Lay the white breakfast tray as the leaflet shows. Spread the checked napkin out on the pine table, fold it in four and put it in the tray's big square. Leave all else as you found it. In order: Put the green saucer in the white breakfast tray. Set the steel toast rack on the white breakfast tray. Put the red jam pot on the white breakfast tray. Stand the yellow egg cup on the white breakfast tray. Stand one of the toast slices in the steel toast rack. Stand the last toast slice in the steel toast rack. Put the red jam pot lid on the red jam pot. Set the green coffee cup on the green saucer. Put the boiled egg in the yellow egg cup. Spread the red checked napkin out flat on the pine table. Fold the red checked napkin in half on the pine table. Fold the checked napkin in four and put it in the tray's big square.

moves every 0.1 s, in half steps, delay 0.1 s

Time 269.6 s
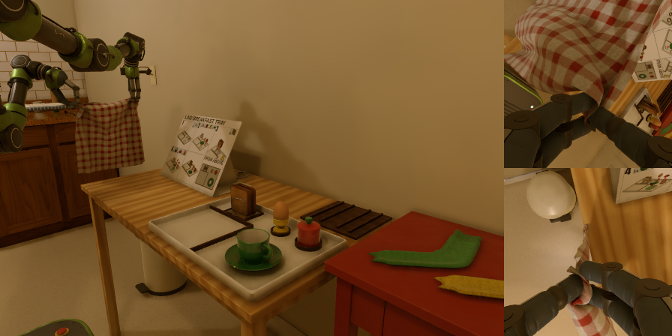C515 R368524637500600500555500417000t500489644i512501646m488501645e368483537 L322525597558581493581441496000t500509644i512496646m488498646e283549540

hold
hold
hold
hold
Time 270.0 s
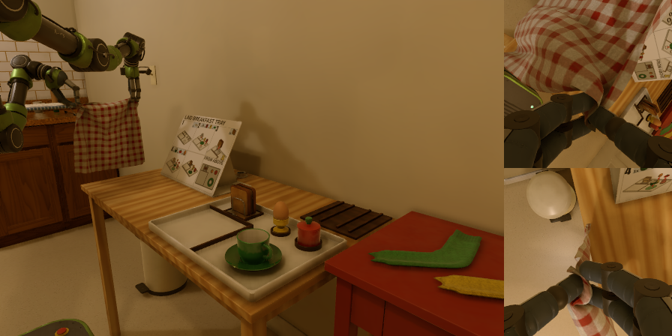C515 R368524637500600500555500417000t500489644i512501646m488501645e368483537 L322525597558581493581441496000t500509644i512496646m488498646e283549540

hold
hold
hold
hold
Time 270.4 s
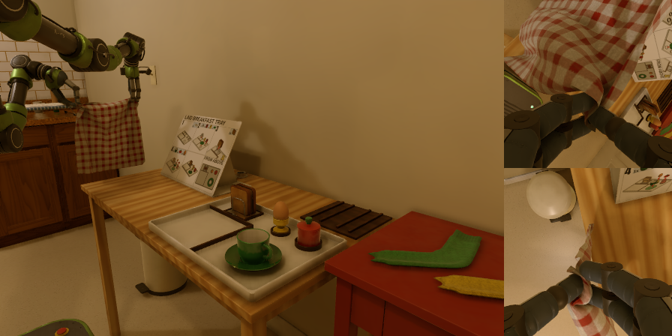C515 R368524637500600500555500417000t500489644i512501646m488501645e368483537 L322525597558581492581441496000t500509644i512496646m488498646e283549540

hold
hold
hold
hold
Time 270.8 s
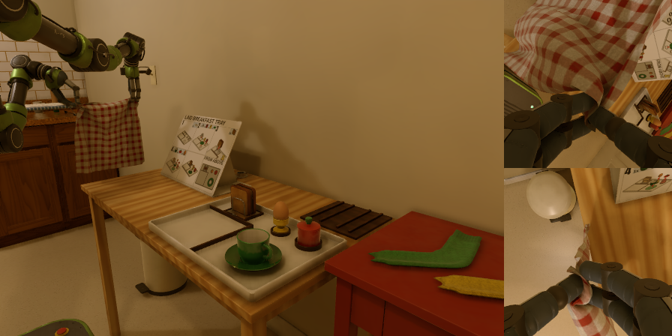C515 R368524637500600500555500417000t500489644i512501646m488501645e368483537 L322525597558581492581441496000t500509644i512496646m488498646e283549540

hold
hold
hold
hold
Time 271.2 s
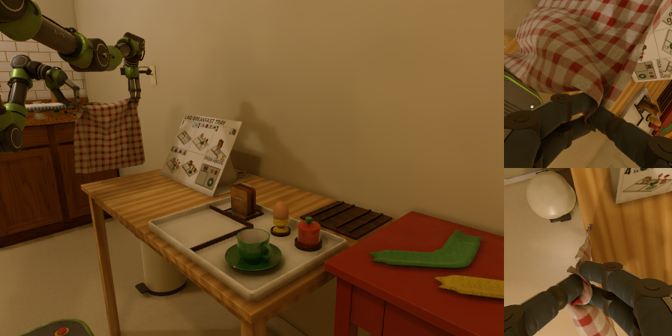C515 R368524637500600500555500417000t500489644i512501646m488501645e368483537 L322525597558581492581441496000t500509644i512496646m488498646e283549540

hold
hold
hold
hold
